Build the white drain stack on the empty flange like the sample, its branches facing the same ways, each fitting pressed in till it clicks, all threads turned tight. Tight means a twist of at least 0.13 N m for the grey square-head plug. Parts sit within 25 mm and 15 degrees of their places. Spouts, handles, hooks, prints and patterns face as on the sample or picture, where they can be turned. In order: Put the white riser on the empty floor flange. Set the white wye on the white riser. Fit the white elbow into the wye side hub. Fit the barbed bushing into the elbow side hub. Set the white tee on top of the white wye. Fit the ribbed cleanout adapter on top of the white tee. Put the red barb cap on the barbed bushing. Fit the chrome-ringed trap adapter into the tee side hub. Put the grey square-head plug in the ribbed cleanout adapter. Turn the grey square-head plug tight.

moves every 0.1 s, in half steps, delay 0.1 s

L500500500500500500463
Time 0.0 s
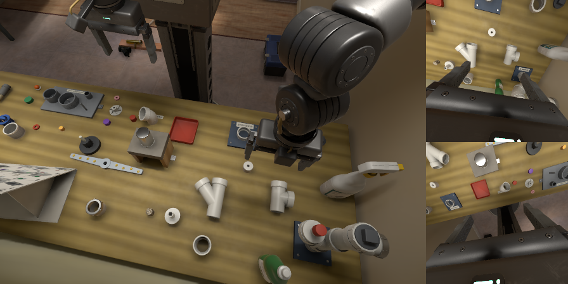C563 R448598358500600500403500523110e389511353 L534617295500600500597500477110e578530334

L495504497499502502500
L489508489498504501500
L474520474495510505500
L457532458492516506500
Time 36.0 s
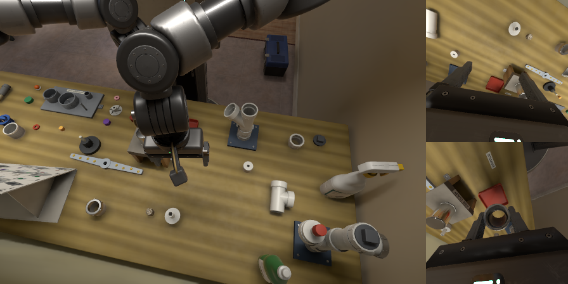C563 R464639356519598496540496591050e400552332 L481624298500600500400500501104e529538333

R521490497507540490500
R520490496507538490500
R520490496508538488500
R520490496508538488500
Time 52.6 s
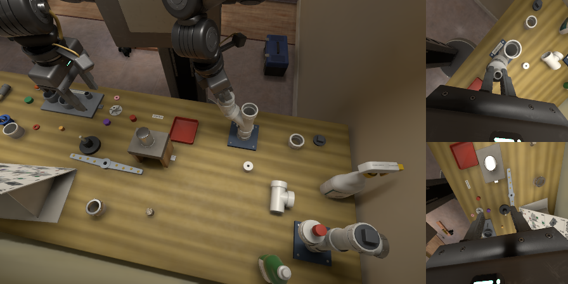C563 R423607332500600500479500402056e366522356 L510624349533594511531501405015e539524345

L499508502
L500516500500498500500
L502524501
L504524502
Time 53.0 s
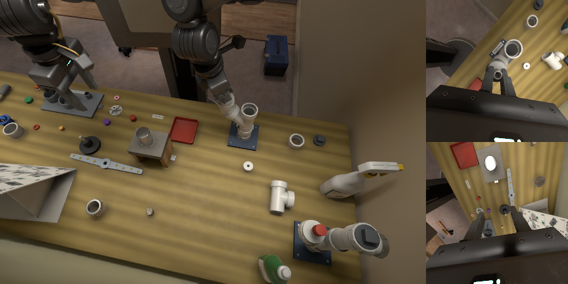C563 R423606333500600500479500402056e366522356 L509626349533594512531501405015e539525344

L505528503
L505530503
L505532503
L505530503
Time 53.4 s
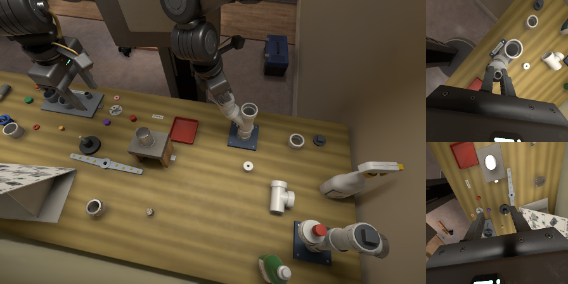C563 R423607333500600500479500402056e366522356 L509626349534593511531500405015e538525343

L505524503
L504518502
L504512502
L504506502
hold
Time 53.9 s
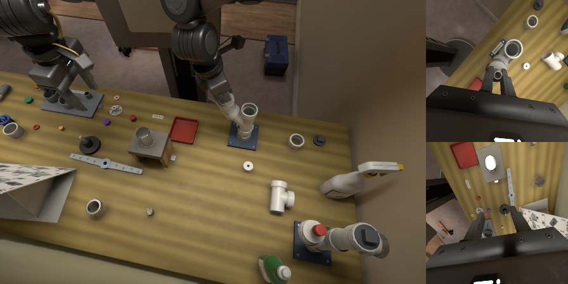C563 R423607333500600500479500402056e366522356 L509626349533594511531500405015e538525343

L502506501
hold
hold
L500500500
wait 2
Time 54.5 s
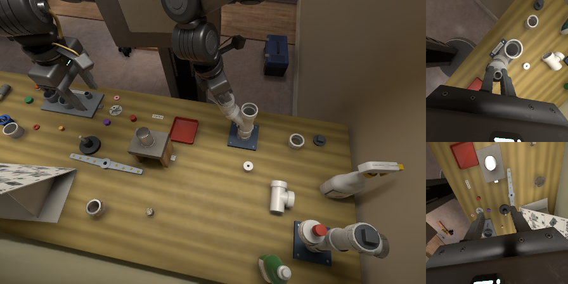C563 R423606333500600500479500402056e366522356 L509626349533594512531501405015e539525343

hold
L500500500500500500540
L500500500500500500540
L500500500500500500540
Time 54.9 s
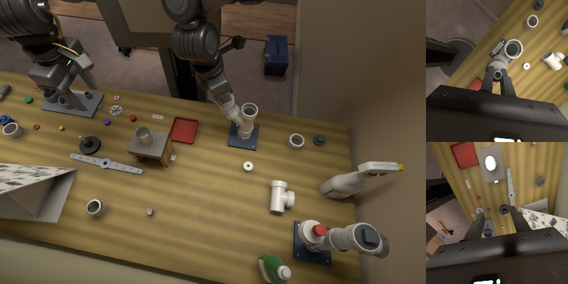C563 R423606333500600500479500402056e366522356 L509626349533594512531501405022e539525343

L500500500500500500539
hold
hold
hold
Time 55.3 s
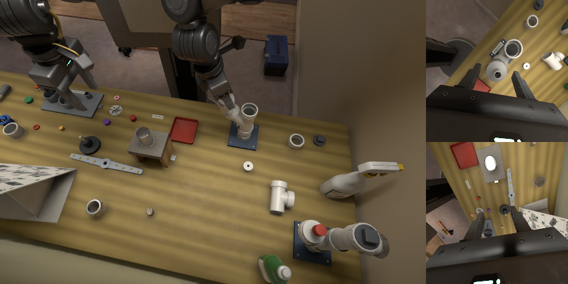C563 R423606333500600500479500402056e366522356 L509626349533594512531501405068e539525343

L500496500
L499492502
L497478501
L496466500
L494464499
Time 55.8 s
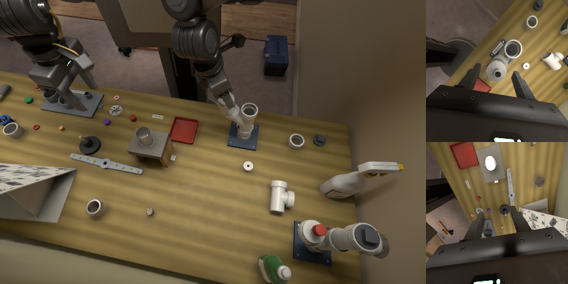C563 R423606333500600500479500402056e366522356 L509624349533594512531501405068e539524344

L494472499
L498486499
hold
hold
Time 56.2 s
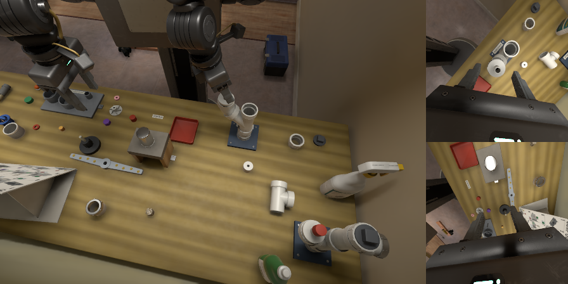C563 R423606333500600500479500402056e366522356 L508618349533594512531501405068e539521347

L500500500
hold
R499498502 L500496500
R500488500e500488500 L500488500e499486502
R500472500e500472500 L500472500e499470502
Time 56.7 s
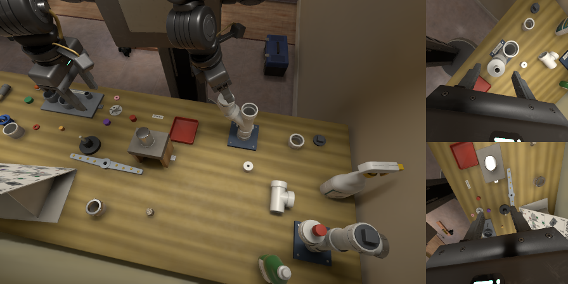C563 R423606333500600500479500402056e366522356 L508618348533594512531501405068e540521348

R500454500e502456501 L499456502e499454502
R499444502e501448503 L499444502e502448505
R499444502e501448503 L499444502e502448505
R500448500e502452501 L500448500e503450504
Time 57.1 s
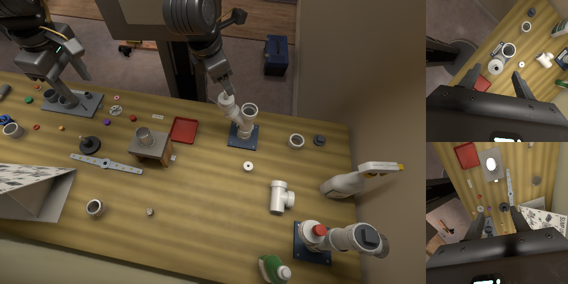C563 R423597333500600500479500402056e366515357 L508609348533594512531501405068e540513348

R500454500e502454501 L500454500e502454501
R501456498e501456498 L501456498e501456498
R502456501e501454498 L500456500e500456500
R502456501e501456498 L500456500e500454500
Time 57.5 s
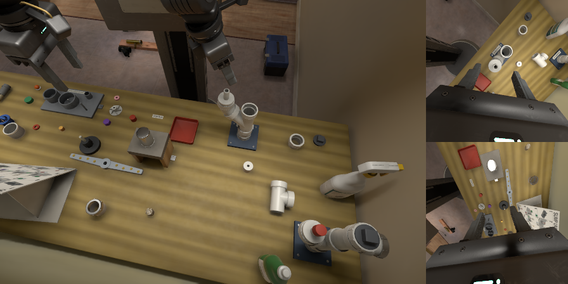C563 R423588333500600500479500402056e366505357 L508599348533594512531501405068e540503349

R500462500e500458496 L500462500e498460495
R500478500e501470494 L500478500e497472492
Re500486496 L500492500e499488493
hold
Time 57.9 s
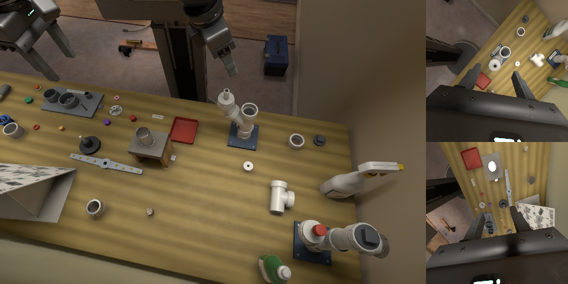C563 R423581333500600500479500402056e366497356 L508593348533594512531501405068e539496348

hold
hold
hold
R499498502 L506504496495498502500
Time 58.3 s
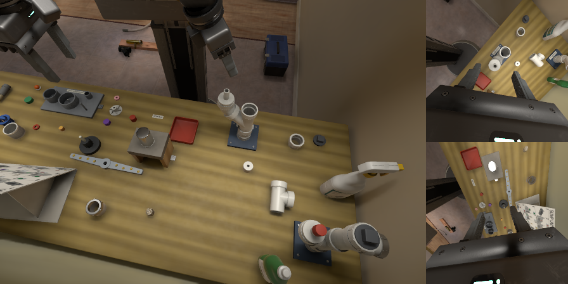C563 R423582332500600500479500402056e366497356 L508593348533594512531501405068e539496348

L515510487490494502500
L533520474484486505500
L547530463477480506500
L560540456473476509500
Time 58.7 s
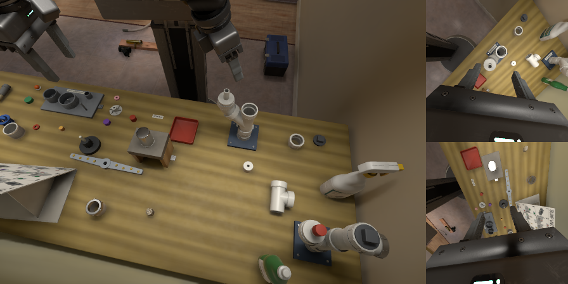C563 R423582333500600500479500402056e366497356 L511595346531595508535496407068e543497347

L563544453471476510500
L562550451471474513500
L562552448471474513500e577546498
L562556448471474513500e579554499
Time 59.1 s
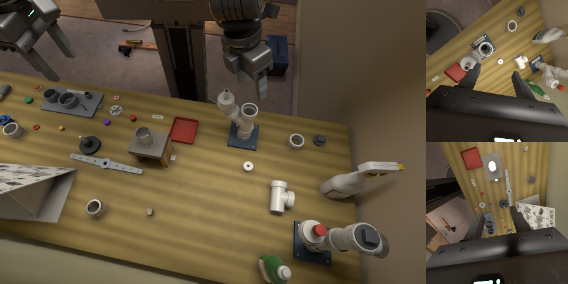C563 R423582333500600500479500402056e366497356 L523604337524597494551482416068e557504346

L562560448471474514500e579560503
L558564451472476515500
L556568450473476518500
L553570451475474519500
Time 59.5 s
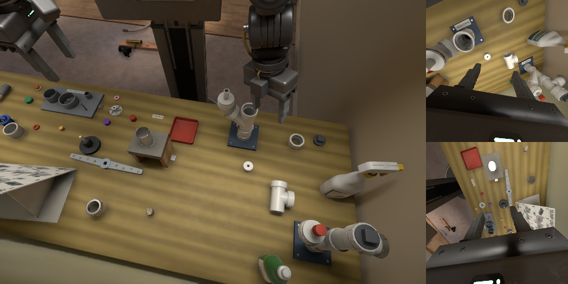C563 R423582333500600500479500402056e366497356 L536617326516596478569473432068e573516346

L549572451474474521500e585598522
L544576452476476522500e584610528
L538580454476476522500e582620536
L535584457477476524500e574616545
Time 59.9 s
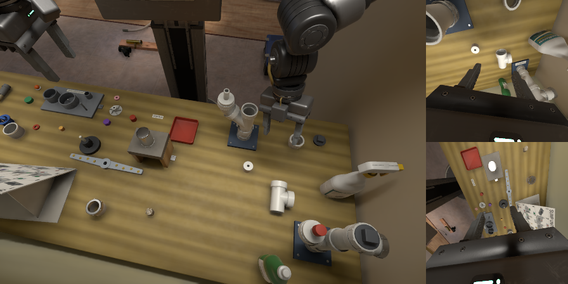C563 R423581333500600500479500402056e366497356 L545632316508593465583474450068e589534350

L531588460477476524500e565606554
L525590463477478524500
L518590464479478525500
L511584470480480526500
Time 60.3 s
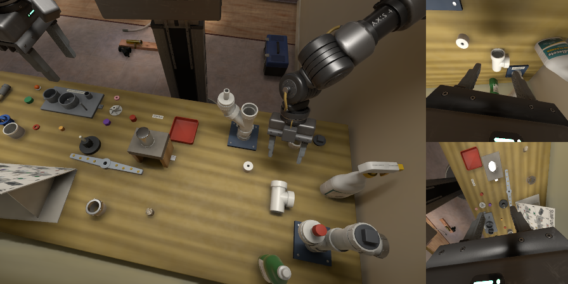C563 R423581333500600500479500402056e366497356 L551647309501589454592481465068e602555359

L506574474482482522500
L502554483487488518500
L499536488491494513500
L495516493494498508500
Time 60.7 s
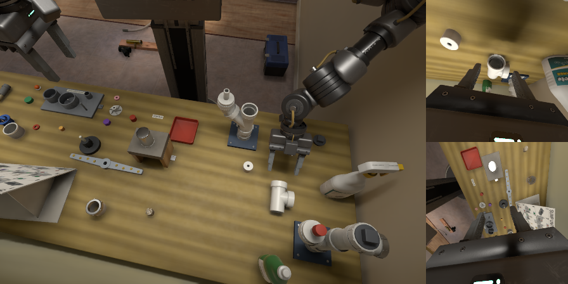C563 R423582333500600500479500402056e366497356 L553663304495583444598492480068e606569366

hold
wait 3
L500500500
hold
L499508493
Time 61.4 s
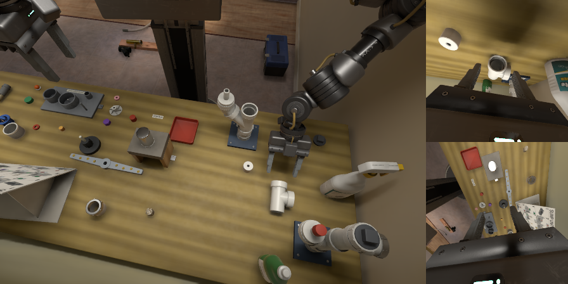C563 R423582333500600500479500402056e366497356 L552664304493582443598494480068e607571367

L498520486
L497536474e480514472
L495546469502498501500
L497542470
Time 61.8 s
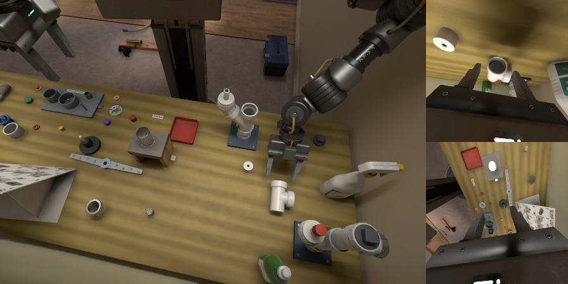C563 R423582333500600500479500402056e366497356 L552668301493582443598494480068e605573364

L497532479
hold
hold
hold
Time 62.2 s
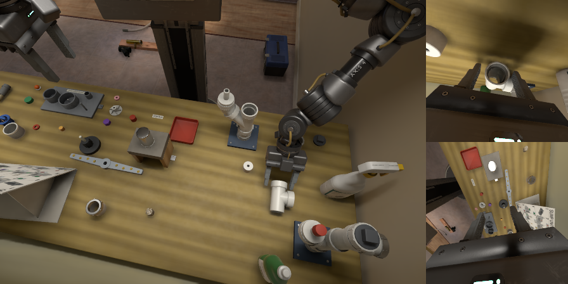C563 R423582333500600500479500402056e366497356 L552675297493582443598495481068e601576360

L500500500
hold
L500500500500500500469
hold
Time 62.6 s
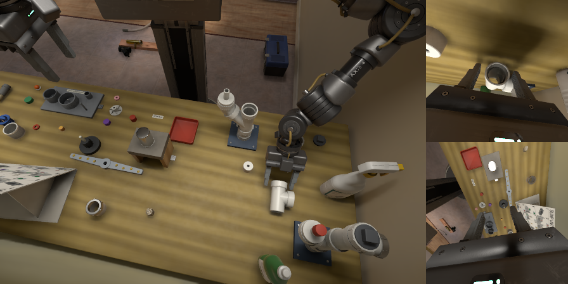C563 R423582333500600500479500402056e366497356 L552675297493582443598495481068e601576360

hold
hold
hold
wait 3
L500488500
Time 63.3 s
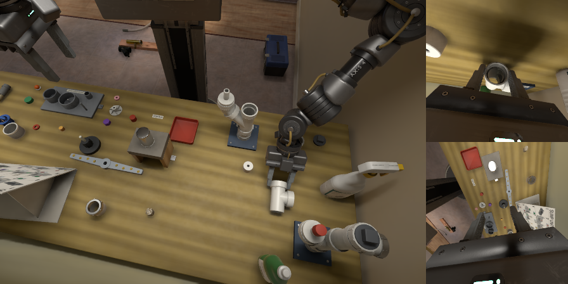C563 R423582333500600500479500402056e366497356 L552675297493582443598495481050e601576360

L500474500501500498500
L498450504505500498500
L496432509513500497500
L490422515522500495500e493436479
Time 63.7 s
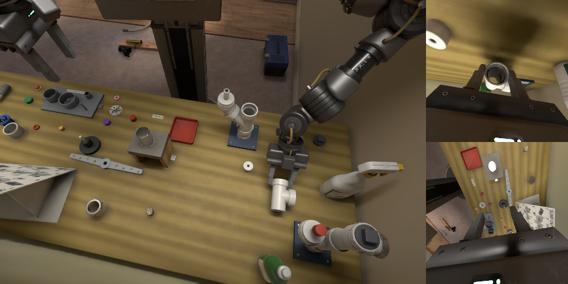C563 R423582333500600500479500402056e366497356 L552669297494583445598495481050e602573360

L488422523534500495500e476426463
L487424531539498493500e467422455
L484426537542498492500
L481426542542498492500
